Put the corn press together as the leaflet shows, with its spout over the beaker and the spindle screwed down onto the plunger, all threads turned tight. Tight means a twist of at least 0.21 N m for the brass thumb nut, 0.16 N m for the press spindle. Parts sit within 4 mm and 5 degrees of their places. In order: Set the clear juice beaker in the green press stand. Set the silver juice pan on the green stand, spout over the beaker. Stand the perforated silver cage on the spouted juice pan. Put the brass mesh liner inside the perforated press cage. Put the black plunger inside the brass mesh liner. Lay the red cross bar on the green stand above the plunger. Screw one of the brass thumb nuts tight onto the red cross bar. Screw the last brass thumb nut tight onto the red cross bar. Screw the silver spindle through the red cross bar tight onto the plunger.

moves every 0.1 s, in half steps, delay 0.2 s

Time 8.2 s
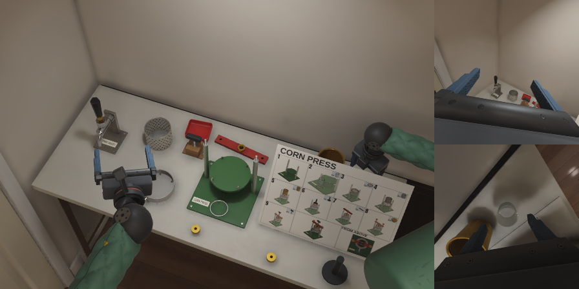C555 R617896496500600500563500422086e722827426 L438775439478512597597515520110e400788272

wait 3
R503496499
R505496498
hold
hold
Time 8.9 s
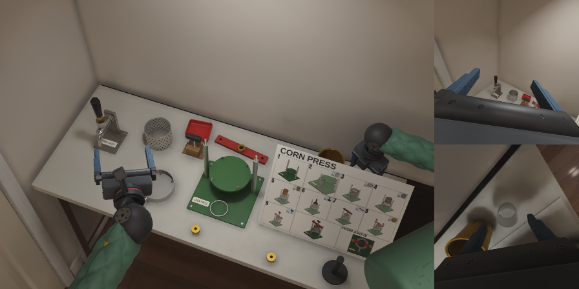C555 R617896496500600500563500422086e722827426 L438775439478512597597515520110e399788272

hold
Re492496510
Re497478520
R502496501e500462530
Re501456532
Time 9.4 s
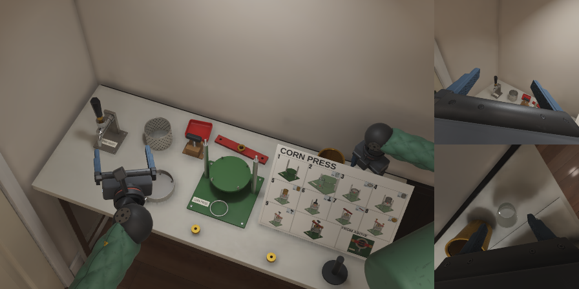C555 R617896496500600500563500422086e723824428 L438775439478512597597515520110e399788272

R501496498e499454532
Re497456531
Re495456530
Re494458530
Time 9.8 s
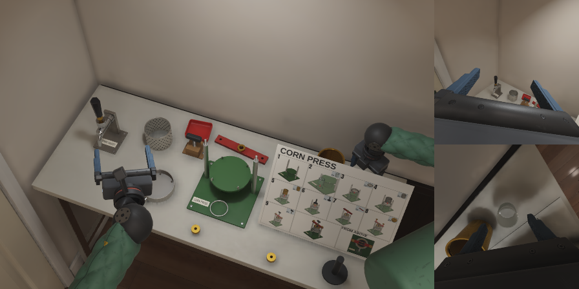C555 R617895496500600501563500422086e724814433 L438775440478512597597515520110e399788272

Re494456530
Re492458529
Re490460528
Re487458529
